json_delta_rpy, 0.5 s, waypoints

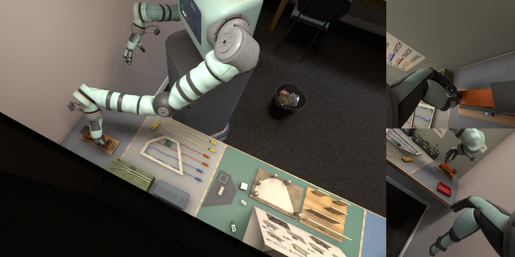R 283 -182 123, 0 0 -100, 90 43 0, 81, tips 13 -10 103, 18 89 104, 3 90 105. L 550 156 87, 0 -1 -100, -19 -98 1, 12, tips 13 -25 104, 17 -50 105, 3 -49 105. Base. Camera 370 576 932, -21 -34 -92, -91 41 6

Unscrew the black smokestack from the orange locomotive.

{"right": {"position": {"x": -0.1, "y": -0.4, "z": -0.1}, "rotation": {"roll": 0.0, "pitch": -0.1, "yaw": 0.0}}, "left": {"position": {"x": 0.2, "y": -1.0, "z": -0.6}, "rotation": {"roll": 0.1, "pitch": 0.1, "yaw": -3.2}, "thumb": {"thumb_x": 0.4, "thumb_y": 1.1, "thumb_z": 0.0}, "index": {"index_x": -0.4, "index_y": -1.3, "index_z": 0.0}, "middle": {"middle_x": -0.4, "middle_y": -0.8, "middle_z": -0.2}}}
